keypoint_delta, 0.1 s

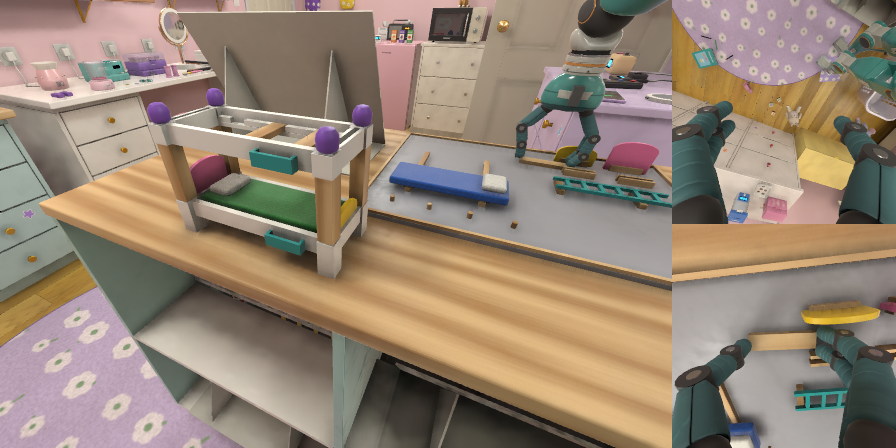R 424 225 565, 0 100 0, 89 0 -46, 72, tips 0 -46 146, 12 44 147, -12 44 147. L -409 -41 -232, 0 100 0, 100 0 -7, 112, tips 0 66 145, 12 -64 147, -12 -64 147. Base. Head -46 35. Camera 1056, 0 57 82, 100 0 0

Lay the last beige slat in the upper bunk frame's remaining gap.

R500500500496500502504500498t500499500i500503500m500503500 L500500500504500500495500500t500500500i500499500m500499500 B500500500
